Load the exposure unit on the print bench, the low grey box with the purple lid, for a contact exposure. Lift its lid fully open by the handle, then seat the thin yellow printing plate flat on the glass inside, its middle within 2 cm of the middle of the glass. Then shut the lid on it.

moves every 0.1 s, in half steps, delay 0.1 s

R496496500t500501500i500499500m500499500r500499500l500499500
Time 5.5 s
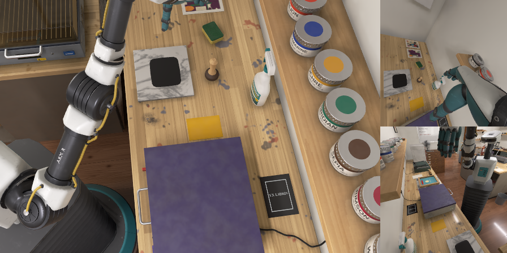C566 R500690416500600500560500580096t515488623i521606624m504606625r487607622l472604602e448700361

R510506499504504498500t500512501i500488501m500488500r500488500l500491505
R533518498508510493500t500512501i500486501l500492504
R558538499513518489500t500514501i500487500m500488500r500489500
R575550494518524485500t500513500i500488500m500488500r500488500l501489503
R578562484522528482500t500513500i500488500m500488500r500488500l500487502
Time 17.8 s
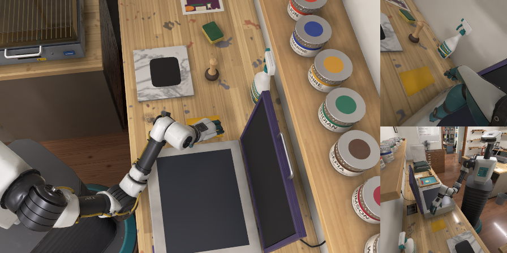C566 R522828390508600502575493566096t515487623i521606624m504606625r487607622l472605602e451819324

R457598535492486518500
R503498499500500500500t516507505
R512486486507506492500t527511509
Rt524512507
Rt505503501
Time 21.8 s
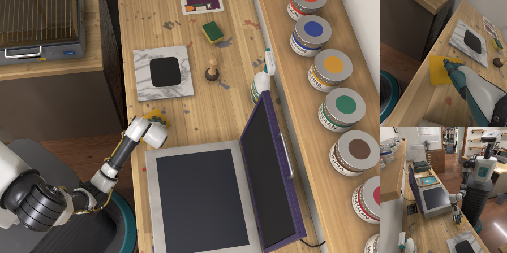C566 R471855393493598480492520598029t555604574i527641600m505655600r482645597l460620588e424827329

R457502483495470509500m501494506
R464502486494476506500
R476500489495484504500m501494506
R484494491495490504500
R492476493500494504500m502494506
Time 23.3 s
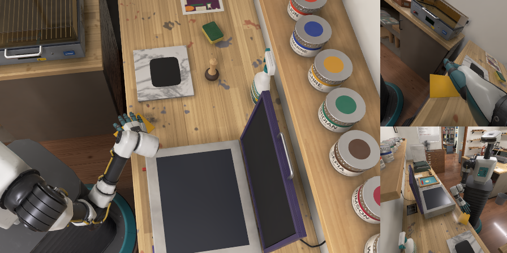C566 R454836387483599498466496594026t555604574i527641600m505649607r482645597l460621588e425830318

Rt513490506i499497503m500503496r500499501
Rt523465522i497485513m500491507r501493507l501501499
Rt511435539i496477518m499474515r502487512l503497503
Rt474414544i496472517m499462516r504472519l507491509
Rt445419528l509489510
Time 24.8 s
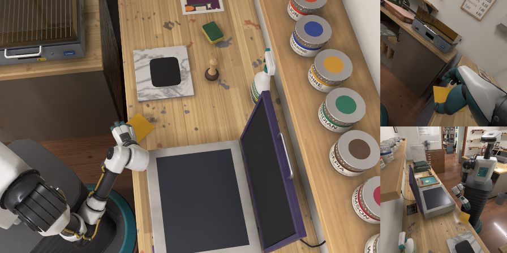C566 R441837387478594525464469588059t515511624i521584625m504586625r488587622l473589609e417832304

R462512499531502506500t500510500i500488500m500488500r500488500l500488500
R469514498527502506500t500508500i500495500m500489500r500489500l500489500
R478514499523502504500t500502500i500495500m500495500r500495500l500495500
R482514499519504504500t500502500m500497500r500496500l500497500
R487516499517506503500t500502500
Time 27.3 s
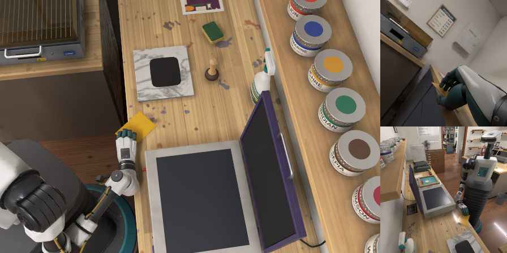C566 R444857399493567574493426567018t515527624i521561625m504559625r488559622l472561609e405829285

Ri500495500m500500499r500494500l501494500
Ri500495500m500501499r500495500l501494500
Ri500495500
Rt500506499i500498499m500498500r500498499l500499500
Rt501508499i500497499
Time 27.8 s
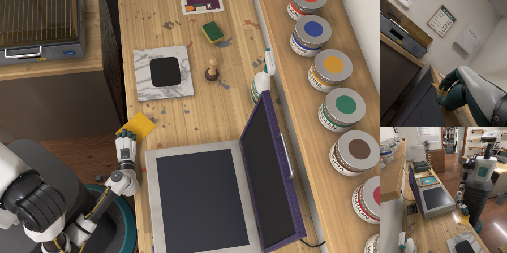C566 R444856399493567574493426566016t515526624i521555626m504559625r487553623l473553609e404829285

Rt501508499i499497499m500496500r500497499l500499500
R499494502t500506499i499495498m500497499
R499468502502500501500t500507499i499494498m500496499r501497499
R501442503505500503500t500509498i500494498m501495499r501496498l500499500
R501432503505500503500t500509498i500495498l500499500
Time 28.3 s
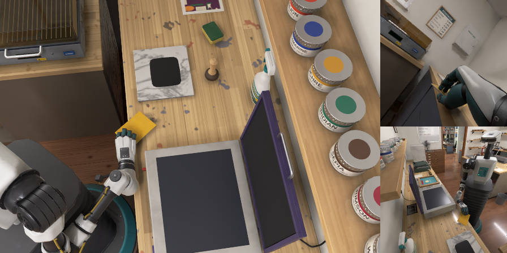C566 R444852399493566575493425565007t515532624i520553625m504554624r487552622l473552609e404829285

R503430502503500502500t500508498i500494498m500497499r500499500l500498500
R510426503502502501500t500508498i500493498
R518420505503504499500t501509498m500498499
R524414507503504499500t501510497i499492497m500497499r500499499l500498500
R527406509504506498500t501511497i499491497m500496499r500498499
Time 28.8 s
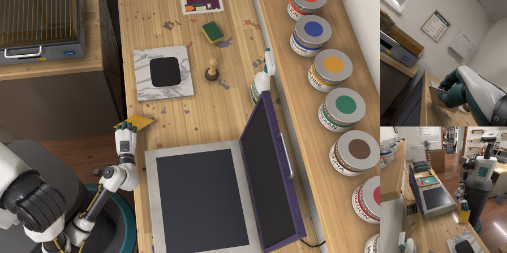C566 R447833399493563577495423563000t515537623i521551625m504551624r488550622l472550609e405829285

R532398509505508498500t501512496i499489496m500496499
R533400512504510500500t501513495i499488495m501496498
R529414510503508499500t501516495i498487495m501495498
R523436508503508499500t502517494
R512466507t502518494i499486494m500495498r501499500
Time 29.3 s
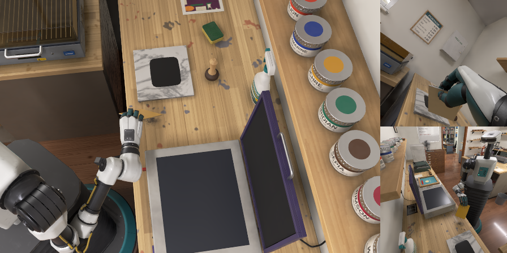C566 R456809401499561579499421561000t515537623i520551625m505550624r488549621l472549610e411831292

R502486504t502519493i500484493m500493497
Rt502520492i498483493r500498499
Rt502522491l501499499
hold
Rt502525489i498484492m501493496
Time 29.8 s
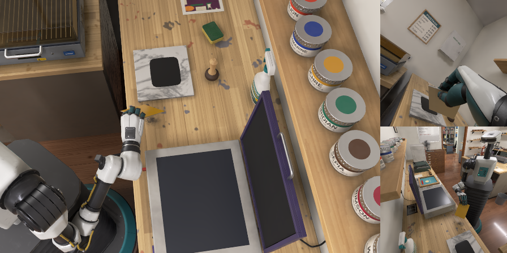C566 R457807402500560580500420560000t515537624i522549625m504549625r488548621l473548609e413831294

hold
Rt502527488i497483492m500493496r501498499
hold
Rt503528487i497481491m500492495
hold
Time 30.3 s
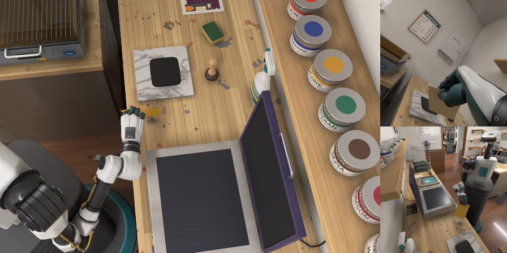C566 R457807402500560580500420560000t515537624i522550626m503548625r488548620l473548609e413831294

Rt503530485i497480490m502491495
R513492494499508502500
R536482481500518504500t503532484i497478489
R558476466499530506500
R574472455498540508500t503533483i498477488m502490494
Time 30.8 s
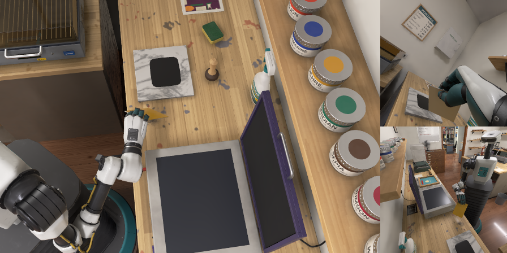C566 R462805399505561579507421560000t515538623i521550626m503548625r488548620l473548609e414831292

R579470446498548508500
R575474444497548505500
R568478442495546502500
R560482442493546501500
R559486437491548500500
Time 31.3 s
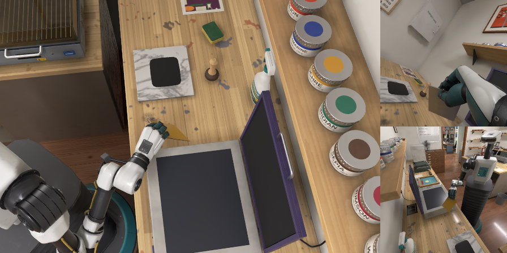C566 R483799383532564570534424555000t515538623i521550626m503548625r488548620l473548609e419829283

R562488432489552499500
R563488425488556500500
R562488423490558501500
R561490422493558501500
R562492418493560501500m502489493
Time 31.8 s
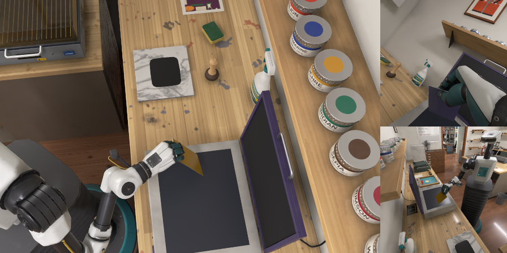C566 R500797363558570543558428539000t515538623i521550626m503548625r488548620l473548609e426825275

R563498425495558502500
R564502433496556500500
R557514440497550501500
R546522448497542501500
R521536463499530502500
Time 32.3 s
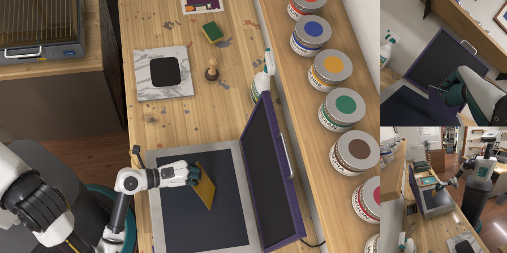C566 R516799344569572511571430511000t515538623i521550626m504548624r488548620l473548609e439820271

R490546485500516500500
R469554501
R464558507
R468558507
R475560504t503535482r499500500
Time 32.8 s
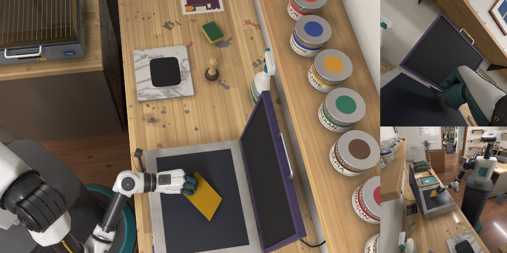C566 R512812341570571503571430503000t515536624i521549625m504548624r488547620l473548609e426825274

R482556504
R487550502t503537481i498480490r500501501
R494544503
R496538502
R501528503
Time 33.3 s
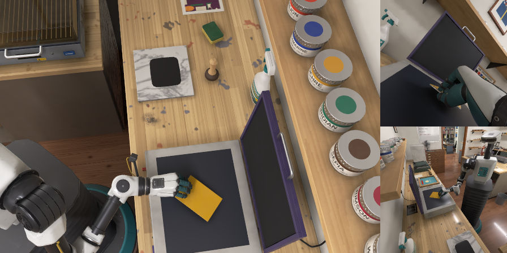C566 R508824341572570503569428504003t515532625i520548625m503551624r488548621l473548609e413826274

Rt503541479i498482490
hold
R502508501i498483491r500497499
Rt502541480i498484492m501489495
Rt500521494i499492497m501494498r500499499
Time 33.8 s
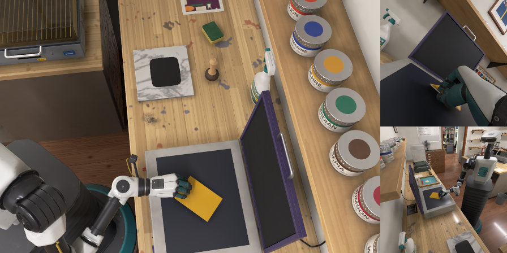C566 R508825341572569503569428504004t516531625i521548625m503551624r488548621l473548609e413826273

R502504501t501500500i501500500m501500500r500501500
R503502502t501497500i501501500m501501500r500503500l500502500
R503500502i500504501m500501500l499503500
R502498504i500501500m500501500l500502500
R501494503t499495500i500503499m500504499r500504500l500504500
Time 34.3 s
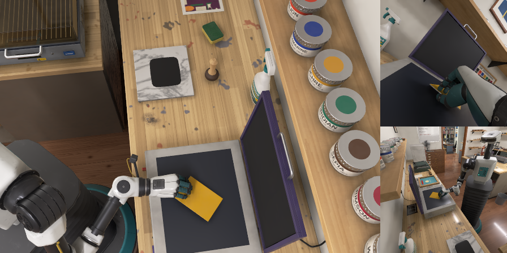C566 R508825341570571503571430504007t516530625i522552626m503553624r488550621l473550609e413826273

R501492503t499489499i501516499m500512500r501513500l499516501
R501492503i500519499m501513501
R483492502499500502500i499514500r500510500l500510500
R456494500499498502500t499494500i499504501m501504501r499507501l500507500
R445476499t499492500i499503501m500505501r499509501l500508500
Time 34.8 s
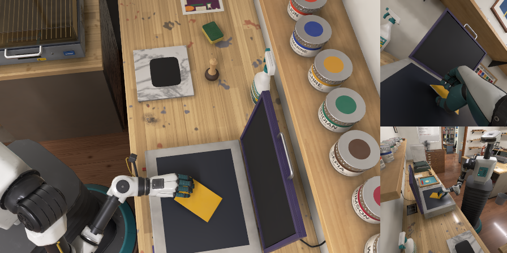C566 R506824341569572503572431504031t515522624i522569625m504566625r488564621l472566609e412826274

R452446500502496497500l500507500
R491418508502496492500t500500501
R536402518501498487500t501505501
R569398525500500484500t501506501m500501500
R579394527500502484500t500504500
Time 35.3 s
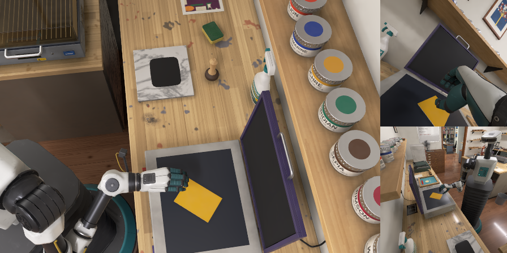C566 R504806343574567506567426505037t515519625i521572625m504571626r487572622l472573609e408828279

R577396523498502487500
R576392520496502486500
R572394515496502486500
R573390514497504489500
R572390506496504491500
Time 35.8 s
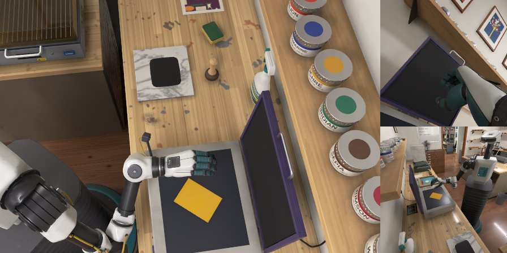C566 R525779347581558504558419506035t515522625i521572625m504571626r487572622l472573609e445823286

R569388500496504491500
R565386491498502492500
R562386484498502495500
R560386479498502495500
R558386475498502495500
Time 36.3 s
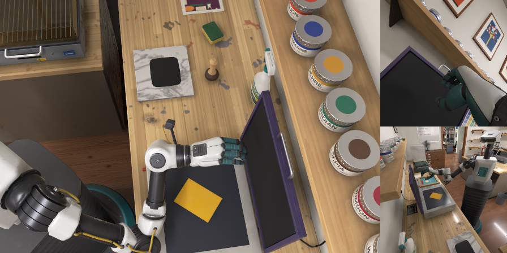C566 R543750345584554500554416506035t515522625i521572625m504571626r487572622l472573609e472804289

R548402477498500495500
R534424480498500496500
R520450489
R506476497
hold
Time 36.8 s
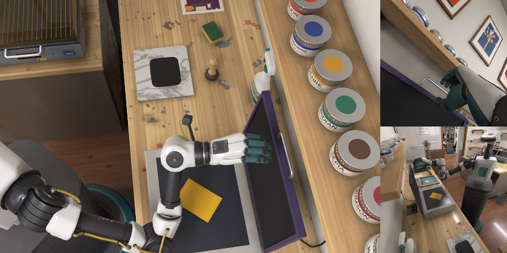C566 R554731339586552499552415507035t515522625i521572625m504571626r487572622l472573609e484787288

hold
hold
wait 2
R497494505
hold
hold
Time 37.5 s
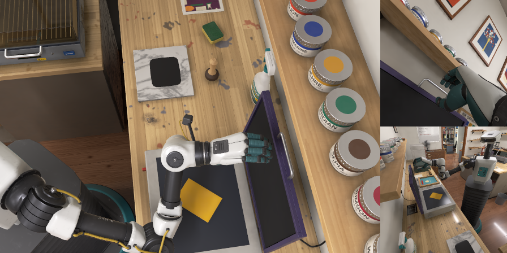C566 R554731339586551499551414507035t515522625i521572625m504571626r487572622l472573609e484787288

hold
R502496501
R522494501502498501500
R545492502503494502500
R557492505505492503500
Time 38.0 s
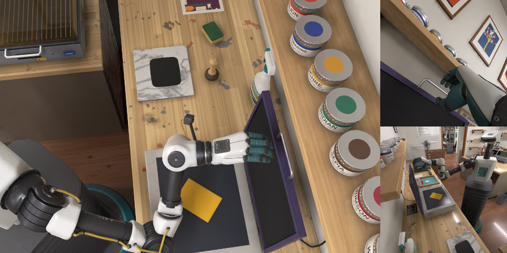C566 R556730339586552499552415507035t515522625i521572625m504571626r487572622l472573609e484787289

R559494506505492503500t500505500i500495500m500495500r500495500l500495500
R553496507505492503500t501510498i500495499m500497499
R545500510504492500500t500505500i500496500m500495500r500495500
R527502506502496497500t500504500i500495500m500495500r500494500l500495500
R508504502500502496500r500494500l500495500
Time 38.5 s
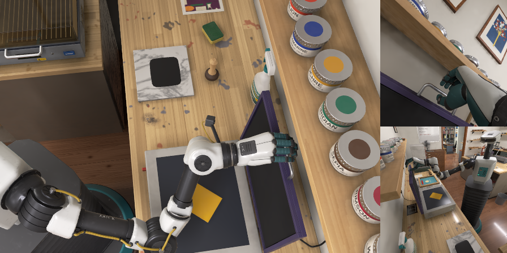C566 R571730341584554508553416507023t515529624i521567625m504567625r487567622l472569609e486784291

R497504501t500503500i500495500m500495500l500495500
R496506502t500503500i500495500m500494500r500494500l500495500
Rt500504500i500495500m500494500r500494500l500495500
Rt500504500i500495500m500494500r500494500l500495500
Rt500504500i500495500m500494500r500494500l500494500
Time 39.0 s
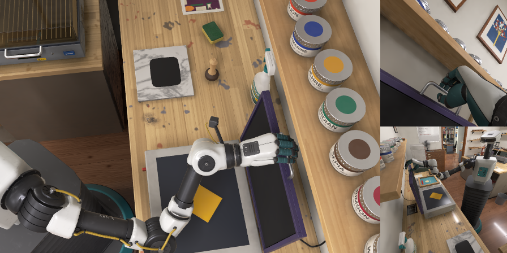C566 R572732341585552507552415507012t515533624i521560625m504559626r487558622l472561609e485785291

Rt500504500i500495500m500494500r500495500l500494500
Rt500504500i500494500l500495500
R491496500498500499500t500504500
R463496497496506495500
R429498492494512490500t501513495i499492497m501496498r501496498l500496500
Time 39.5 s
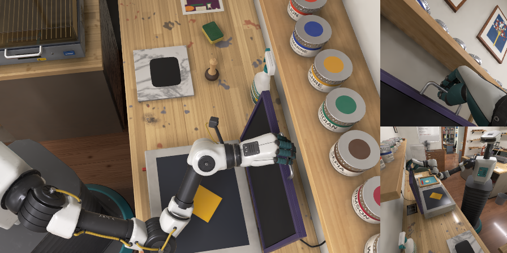C566 R572733341585552507552415507000t515538625i521552626m504551626r487553623l472553609e485785290

R392500487494518485500t503526487i498483492m501491495r501492496
R366504484495520481500t505533480i498477488m501487493r502490495l501497499
R356516483496518475500t505532482m501489494r502490495l502496498
R357524481498514471500
R363534482502510469500t505530483l500499500
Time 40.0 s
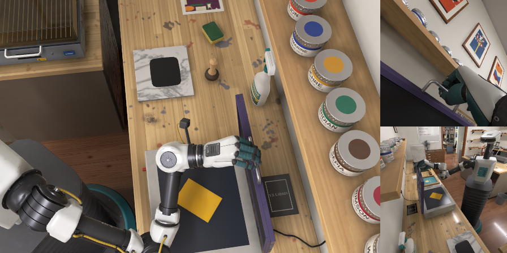C566 R544736337593536491537407505000t515544622i521551625m504549625r487555623l473548608e478789275

R366542484503506470500
R371552484505500471500t504531482m499491495
R374562484506494473500i498481490
R378570484506488478500t505531482r501491496
R387576484505484482500m501491495
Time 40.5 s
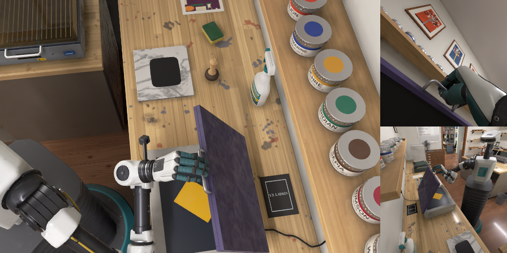C566 R515748332599513492513401502000t515544622i521551625m504548624r487555623l473548609e465797263

R393584485506480490500i498480490
R400590485505476498500
R410598488504470509500t504533481
R418604490502466517500r501493497l498503502
R427610491504466525500r501494497l498504502
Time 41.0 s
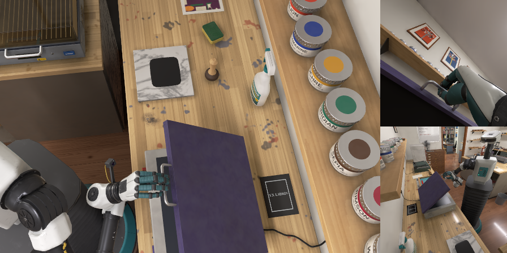C566 R489770329600506507505400502000t517540624i521551625m507548625r487554623l474546607e432805246

R437616494504464530500
R449620496506466533500t503538479m498489493r501495498l496507503
R459618500505468535500l495509504
R468610500505472532500t504537478i498476488m500488492l492512506
R476604502502478529500i498474487m504488492l490514507
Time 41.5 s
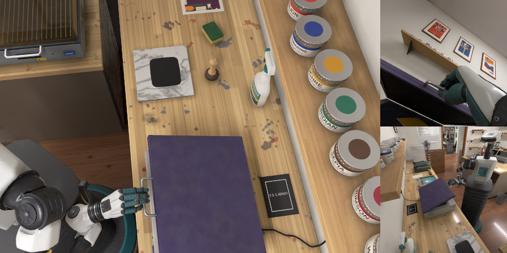C566 R472800326592529528529404504000t516541624i521554626m502549626r487553622l478541603e401796237

R485598503503482527500t505535479i498474487m504487492l488516508
R493594505504482525500
R497584505503484520500t506534479i499471485m504485490l485517508
R499570506502488517500t506532480i498469484l484516507
R502540505500490512500l482516507
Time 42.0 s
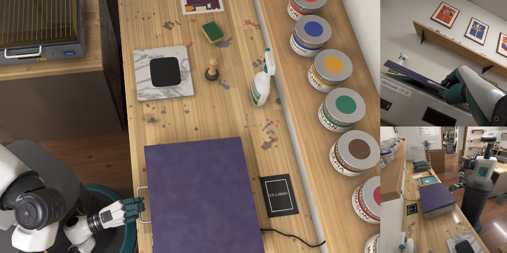C566 R467826326580546538548413505000t515545622i521556627m502549625r488552622l479540604e393795238

R503514506l480517507
Ri498467483l478516507
Rt507530481m502484490l477517506
Rt505523487i498475489m502488493r500497499l486508505
R503502506t502508497i500491498m501495498r500499500l494503502
